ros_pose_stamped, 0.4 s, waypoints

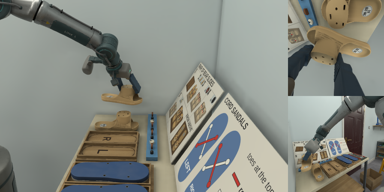R 645 -47 158, 45 37 -82, -62 78 1, 61. Base. Camera 111 -1013 517, 52 78 -34, 83 -56 0
pose: {position: {x: 0.6451, y: -0.0471, z: 0.1578}, orientation: {x: -0.314, y: 0.900, z: 0.104, w: 0.284}}
gripper: {position: 0.0611}
base: {forward: 0.0000, left: 0.0000, turn_left: 0.000}

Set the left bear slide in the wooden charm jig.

pose: {position: {x: 0.6000, y: -0.0936, z: 0.1629}, orientation: {x: -0.009, y: 0.978, z: 0.008, w: 0.210}}
gripper: {position: 0.0500}
base: {forward: -0.0002, left: 0.0000, turn_left: 0.000}
